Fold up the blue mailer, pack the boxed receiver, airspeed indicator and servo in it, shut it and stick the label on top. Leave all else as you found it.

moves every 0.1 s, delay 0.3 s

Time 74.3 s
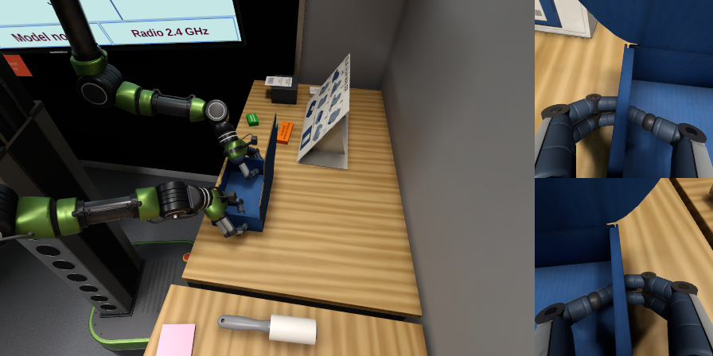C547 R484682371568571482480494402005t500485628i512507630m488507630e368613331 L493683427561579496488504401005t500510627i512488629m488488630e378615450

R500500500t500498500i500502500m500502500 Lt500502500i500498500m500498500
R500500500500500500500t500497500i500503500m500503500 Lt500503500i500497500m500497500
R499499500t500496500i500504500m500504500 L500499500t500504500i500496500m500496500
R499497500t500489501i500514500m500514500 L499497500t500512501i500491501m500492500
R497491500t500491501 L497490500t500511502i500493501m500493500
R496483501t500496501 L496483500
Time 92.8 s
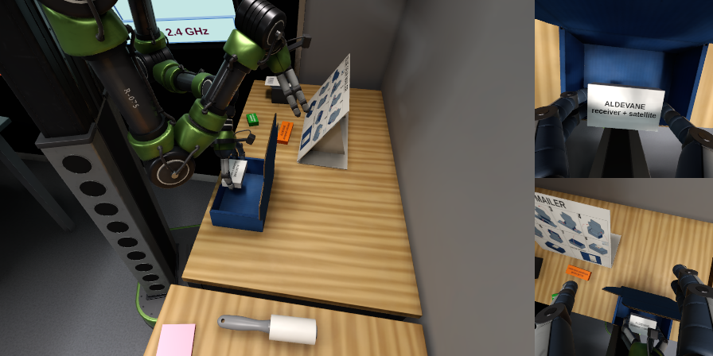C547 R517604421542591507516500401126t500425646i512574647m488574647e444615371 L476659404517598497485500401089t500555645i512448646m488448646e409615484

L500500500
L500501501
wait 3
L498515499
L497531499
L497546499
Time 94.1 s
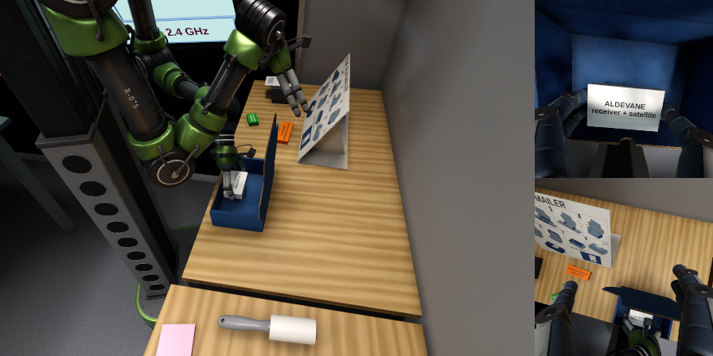C547 R517604421542591507516500401126t500425646i512574647m488574647e444615371 L476675404517598497485500401089t500555645i512448647m488448646e409615484

hold
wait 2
Lt500495500i500504500m500504500
Lt500499500i500500501m500500501
Lt500501500i500498500m500498500
Lt500503500i500497500m500497500
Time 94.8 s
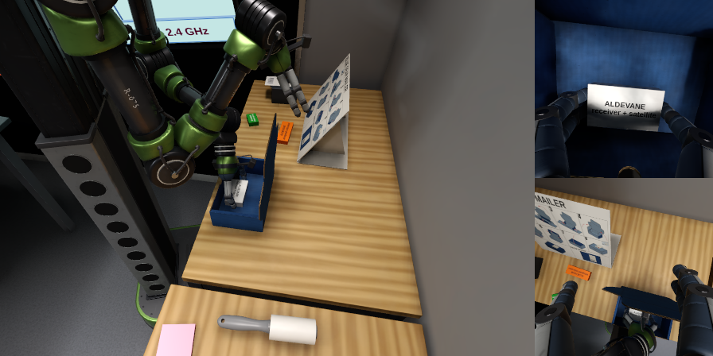C547 R517604421542591507516500401126t500425646i512574647m488574647e444615371 L476681404517598497485500401090t500555645i512448646m488448646e409615484

Lt500504500i500497500m500497500
Lt500508500i500493500m500492500
Lt500514500i500485500m500485500
Lt500515501i500486501m500486501
Li500488500m500488500
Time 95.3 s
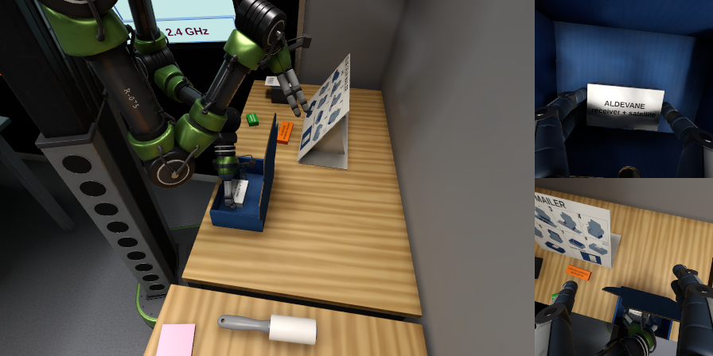C547 R517604421542591507516500401126t500425646i512574647m488574647e444615371 L476681404517598497485500401100t500560645i512443647m488443647e409615484

Lt500505500
hold
Li500499500
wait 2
L499491500
L499477500
L500459501500499500500
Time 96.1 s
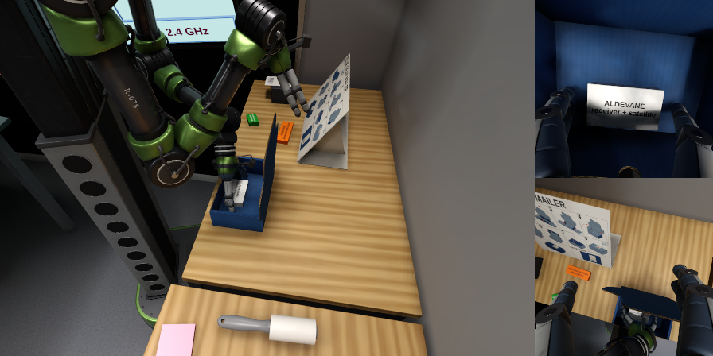C547 R517604421542591507516500401126t500425646i512574647m488574647e444615371 L476681404517598497485500401126t500575645i512426647m488426647e409615484

L501444503500497499500
L507445514500493497500
L515458531500488494500
L523476549499486492500
L526490560499489490500
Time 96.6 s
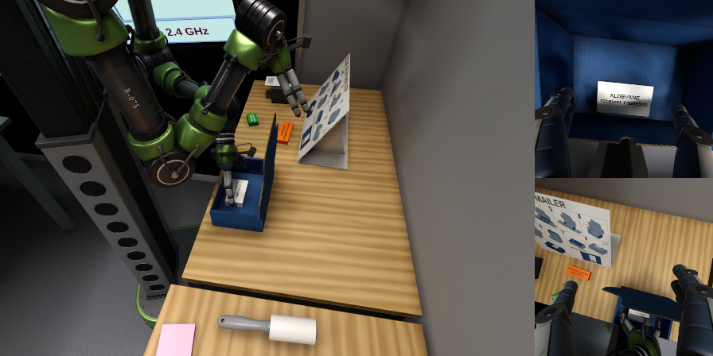C547 R517604421542591507516500401126t500425646i512574647m488574647e444615371 L477666405518598497487500401126t500575645i512426647m488426647e408615485

L527496566500494490500
L525499568500498490500
L524499569500501491500
L521499569500502491500
L521498569500503493500
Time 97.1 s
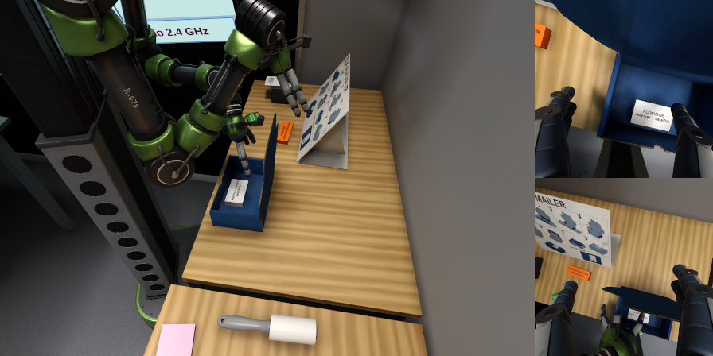C547 R517604422542591507517500401126t500425646i512574647m488574647e444615371 L488660428530595499500499400126t500575645i512426647m488426647e396612487

L523499569500505495500
L528501568500507497500
L534503565501510499500
L539505562502512500500
L543507558503513502500
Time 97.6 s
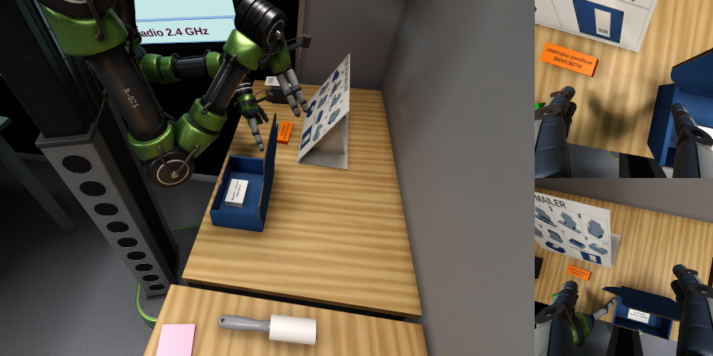C547 R517604421542591507516500401126t500425646i512574647m488574647e444615371 L497659453537593496496498400126t500575645i512426647m488426647e390612479

L540513550502512502500
L532521539502509502500
L520522526501506501500
L510515513
L503506505501501500500
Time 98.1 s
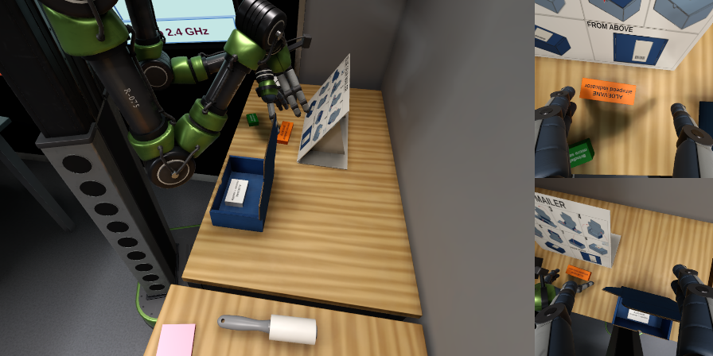C547 R517604421542591507516500401126t500425646i512574647m488574647e444615371 L513663476536593492480499402126t500575645i512426647m488426647e412615474

hold
hold
hold
L499509500
L499519501
